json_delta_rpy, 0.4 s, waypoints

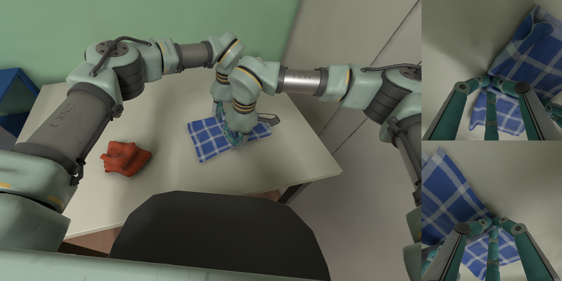R 473 -48 816, 1 0 -100, -78 62 0, 0, tips 0 -9 147, 7 5 148, -4 6 145. L 590 4 815, 1 0 -100, -15 -99 0, 7, tips 0 10 147, 10 -6 147, -11 -7 146. Base. Camera 99 6 1309, 60 5 -80, 9 -100 0

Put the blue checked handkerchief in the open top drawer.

{"right": {"position": {"x": 1.1, "y": 0.8, "z": 9.7}, "rotation": {"roll": 0.0, "pitch": 0.1, "yaw": 0.0}, "grip": 0.28, "thumb": {"thumb_x": 0.0, "thumb_y": 30.6, "thumb_z": -20.8}, "index": {"index_x": -36.4, "index_y": -22.0, "index_z": -33.8}, "middle": {"middle_x": 27.4, "middle_y": -20.1, "middle_z": -27.8}}, "left": {"position": {"x": -0.9, "y": 1.0, "z": 5.3}, "rotation": {"roll": 0.2, "pitch": 0.3, "yaw": 0.0}, "grip": 0.00, "thumb": {"thumb_x": 0.0, "thumb_y": -2.8, "thumb_z": -1.4}, "index": {"index_x": -5.2, "index_y": 3.2, "index_z": -2.8}, "middle": {"middle_x": 6.4, "middle_y": 4.3, "middle_z": -1.6}}, "base": {"forward": 0.1, "left": -0.1, "turn_left": 0.0}}
